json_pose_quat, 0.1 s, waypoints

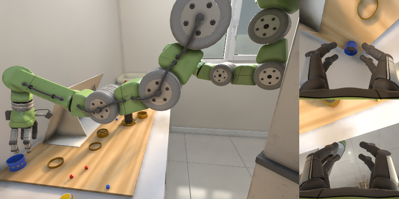R 503 -121 950, 0 0 -100, 47 -88 0, 52, tips 18 -34 146, 18 34 147, -18 34 147, -18 -34 147. L 541 585 905, 16 17 -97, -95 28 -11, 61, tips 18 39 147, 18 -38 146, -18 -38 146, -18 38 146. Base. Camera -160 513 1260, 76 -56 -34, -60 -80 -2
{"right": {"position": [0.503, -0.121, 0.950], "rotation": [0.001, -0.970, -0.244, -0.001], "gripper": 0.052, "thumb": [0.018, -0.034, 0.146], "index": [0.018, 0.034, 0.147], "middle": [-0.018, 0.034, 0.147], "ring": [-0.018, -0.034, 0.147]}, "left": {"position": [0.541, 0.585, 0.905], "rotation": [0.116, -0.599, 0.792, 0.019], "gripper": 0.061, "thumb": [0.018, 0.039, 0.147], "index": [0.018, -0.038, 0.146], "middle": [-0.018, -0.038, 0.146], "ring": [-0.018, 0.038, 0.146]}, "base": [0.000, 0.000, 0.000]}

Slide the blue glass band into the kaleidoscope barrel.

{"right": {"position": [0.503, -0.121, 0.951], "rotation": [0.001, -0.968, -0.251, 0.002], "gripper": 0.051, "index": [0.018, 0.035, 0.146], "middle": [-0.018, 0.035, 0.146], "ring": [-0.018, -0.034, 0.146]}, "left": {"position": [0.556, 0.626, 0.899], "rotation": [0.106, -0.638, 0.758, 0.081], "index": [0.018, -0.038, 0.147], "ring": [-0.018, 0.039, 0.146]}}
